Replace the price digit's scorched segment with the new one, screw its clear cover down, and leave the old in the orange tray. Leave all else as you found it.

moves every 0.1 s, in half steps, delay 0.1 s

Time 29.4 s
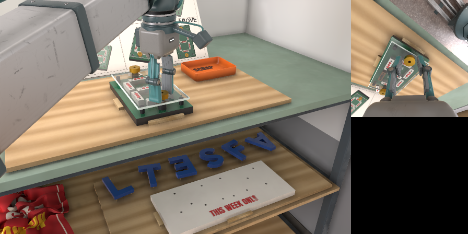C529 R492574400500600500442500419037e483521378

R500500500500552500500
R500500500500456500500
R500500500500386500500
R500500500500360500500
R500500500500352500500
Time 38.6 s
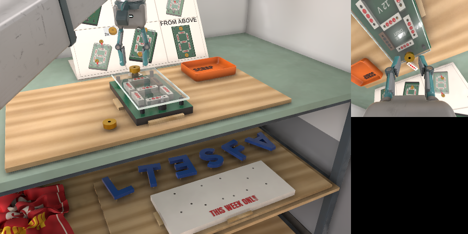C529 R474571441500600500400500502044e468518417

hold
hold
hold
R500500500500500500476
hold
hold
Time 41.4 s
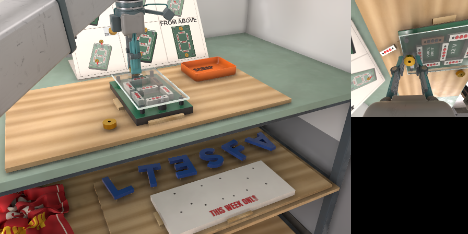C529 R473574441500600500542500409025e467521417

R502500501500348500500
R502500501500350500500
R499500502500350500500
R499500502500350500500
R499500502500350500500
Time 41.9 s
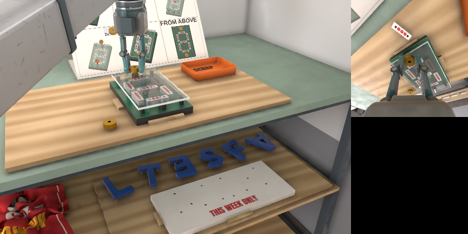C529 R474574441500600500599500487025e468521417

R499500502500350500500
R499500502500350500500
R499500502500348500500
R499500502500348500500
R500500500500350500500
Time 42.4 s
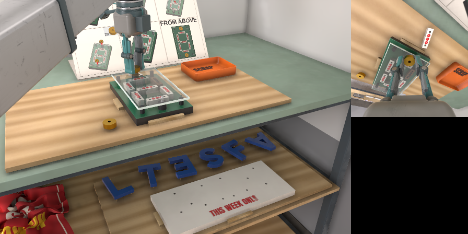C529 R474574441500600500545500589025e468521417

R500500500500350500500
R500500500500350500500
R500500500500350500500
R500500500500358500500
R500500500500398500500
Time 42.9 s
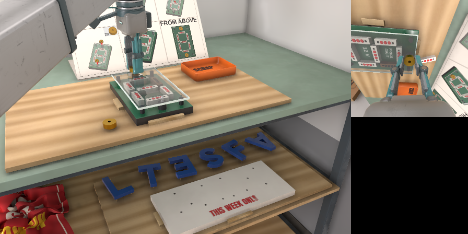C529 R474574441500600500449500586025e468521417

R500500500500446500500
hold
hold
hold
hold
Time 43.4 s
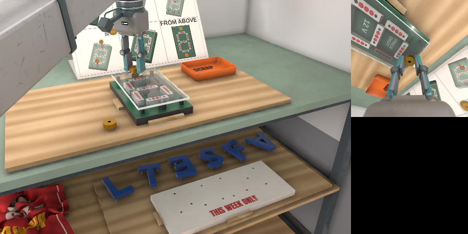C529 R474574441500600500411500545025e468521417

R500500500500550500512
R500500500500600500500
R500500500500636500500
R500500500500646500500
R500500500500650500500
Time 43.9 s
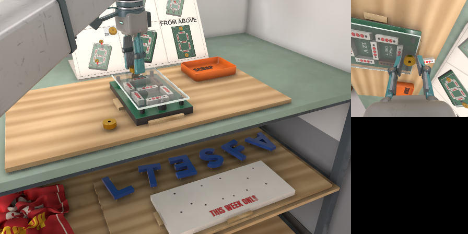C529 R474574441500600500449500586038e468521417

R500500500500650500500
R500500500500650500500
R500500500500650500500
R500500500500650500500
R500500500500650500500
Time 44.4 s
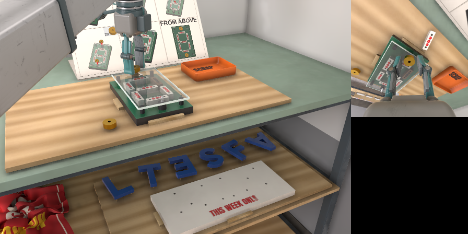C529 R474574441500600500555500583037e468521417

R500500500500650500500
R500500500500650500500
R500500500500650500500
R500500500500650500500
R500500500500650500500
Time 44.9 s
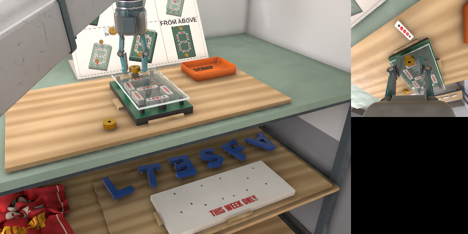C529 R474574441500600500599500487037e468521417

R500500500500650500500
R500500500500652500500
R500500500500652500500
R500500500500650500500
R500500500500650500500
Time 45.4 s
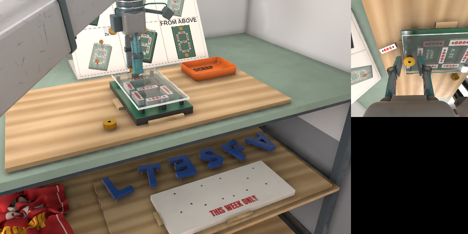C529 R474574441500600500531500405037e468521417

R500500500500650500500
R500502500500650500500
R500500500501650498500
R500500500501650498500
R500500500500650500500
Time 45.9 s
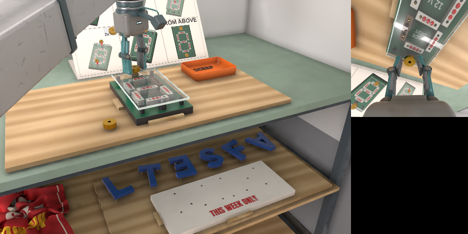C529 R474574441500600500436500423037e468521417

R500500500502634501482
R500500500500552500500
R500500500500456500500
R500500500500386500500
R500500500500360500500
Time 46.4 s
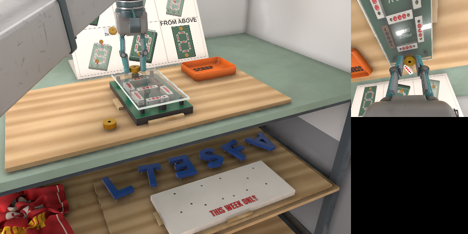C529 R474574441500600500406500466027e468521417

R500500500500352500500
R500500500500350500500
R500500500500350500500
R500500500500350500490
R500500500500350500500
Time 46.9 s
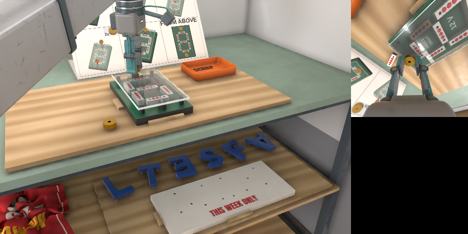C529 R474574441500600500487500401026e468521417

R500500500500348500500
R500500500500348500500
R500500500500350500500
R500500500500350500500
R500500500500350500500
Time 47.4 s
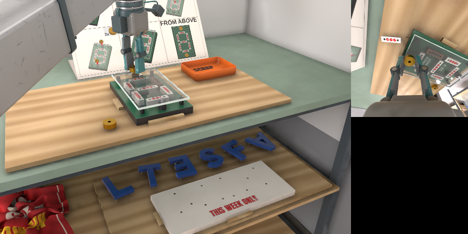C529 R474574441500600500584500445026e468521417

R500500500500350500500
R500500500500350500500
R500500500500350500500
R500500500500348500500
R500500500500348500500
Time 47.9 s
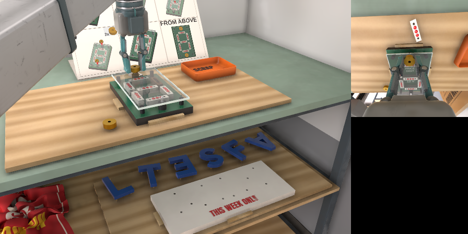C529 R474574441500600500586500551026e468521417

R500500500500350500500
R500500500500350500500
R500500500500350500500
R500500500500350500500
R500500500500350500500
